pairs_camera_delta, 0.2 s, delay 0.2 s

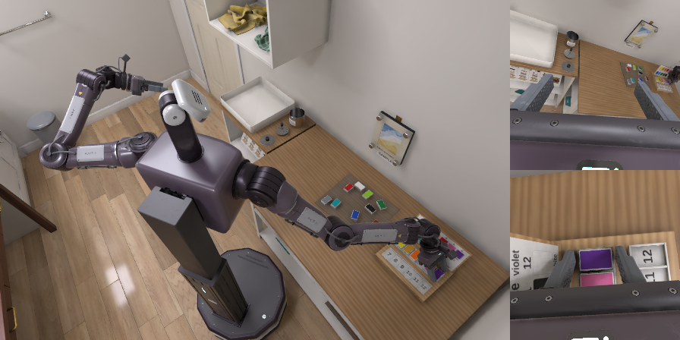R 700 393 1155, 40 85 33, -82 50 -28, 54. L -380 -338 1241, 89 5 46, 40 39 -83, 110. Base. Camera 1260, -11 -62 -78

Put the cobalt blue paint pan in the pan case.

R: position x=-2 y=+0 z=+0 rotation rx=+0.0 ry=+0.0 rz=-0.1 | L: position x=+0 y=+0 z=+0 rotation rx=+0.0 ry=+0.0 rz=+0.0 | base forward=+0 left=+0 turn_left=+0.0
